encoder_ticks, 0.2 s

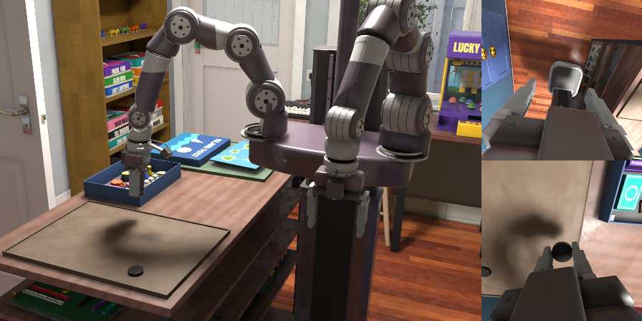R joints 66 25 37 99 -2 14 10, 207 -524 109, 3 -9 -100, -96 -28 0, 38. L joints -14 13 29 103 0 35 14, 400 104 213, 0 0 -100, 0 -100 0, 94. Torso joints 796. Base. Camera 1451 322 738, -87 -36 -34, -39 92 2
2800,2329,2474,3172,2026,2204,2156,38,1891,2192,2381,3222,2049,2446,2203,94,796,0,0,2048

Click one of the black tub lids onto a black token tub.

2897,2361,2452,3132,2042,2228,2060,28,1892,2192,2381,3222,2048,2446,2204,94,796,0,0,2048
